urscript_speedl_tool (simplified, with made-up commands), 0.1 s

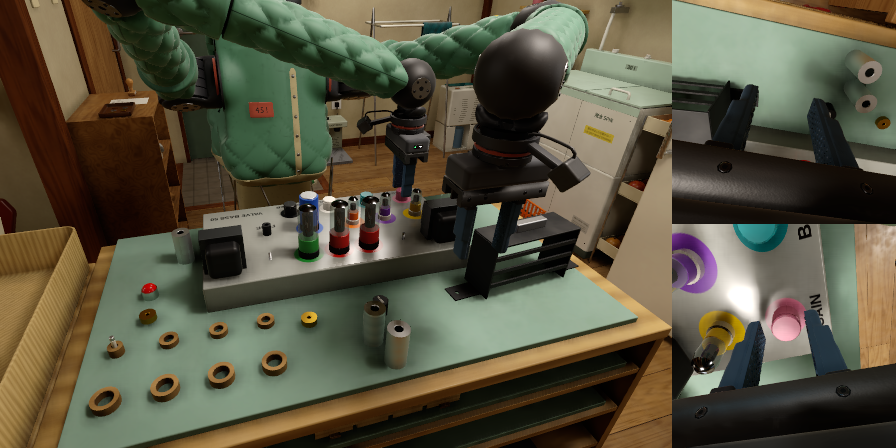R 140 377 784, 0 100 0, -25 0 97, 36. L 187 295 441, 0 100 0, -97 0 -25, 45. Base. Camera 470, 0 51 86, 100 0 0

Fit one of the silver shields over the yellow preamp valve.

right: speedl(in_tool([0.134, -0.012, -0.142, 0.00, 0.00, 0.00]), a=5)
right: rq_move(171)
left: speedl(in_tool([0.035, 0.204, 0.097, 0.00, 0.00, 0.00]), a=5)
left: rq_move(150)
set_base([0.000, 0.000, 0.00])
